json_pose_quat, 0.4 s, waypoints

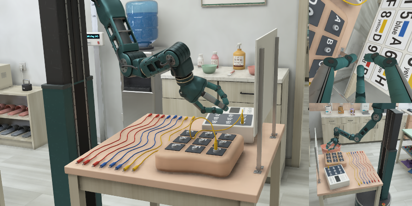R 594 -143 199, 73 36 -57, 65 -12 75, 21, tips 0 -18 153, 16 9 153, -17 10 152. Base. Camera 911 -1449 552, -39 89 -24, 92 39 -4
{"arm": {"position": [0.594, -0.143, 0.199], "rotation": [0.158, 0.610, 0.644, 0.433], "gripper": 0.021, "thumb": [0.000, -0.018, 0.153], "index": [0.016, 0.009, 0.153], "middle": [-0.017, 0.010, 0.152]}, "base": [0.000, 0.000, 0.000]}

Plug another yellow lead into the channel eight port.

{"arm": {"position": [0.563, 0.007, 0.203], "rotation": [0.080, 0.727, 0.497, 0.467], "thumb": [0.000, -0.019, 0.153]}}
